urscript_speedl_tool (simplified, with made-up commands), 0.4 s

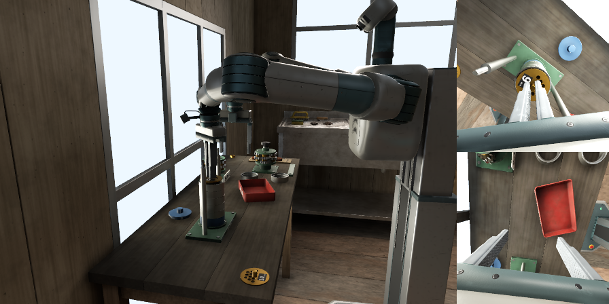R 24 313 1364, 0 100 0, 97 0 -25, 106. L -62 332 1087, 0 100 0, -51 0 86, 11. Base. Camera 1323, 0 23 97, 100 1 0

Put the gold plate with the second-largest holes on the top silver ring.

right: speedl(in_tool([0.217, 0.009, 0.118, 0.00, 0.00, 0.00]), a=5)
right: rq_move(45)
left: speedl(in_tool([0.000, 0.000, 0.000, 0.00, 0.00, 0.00]), a=5)
left: rq_move(254)
set_base([0.000, 0.000, 0.000])
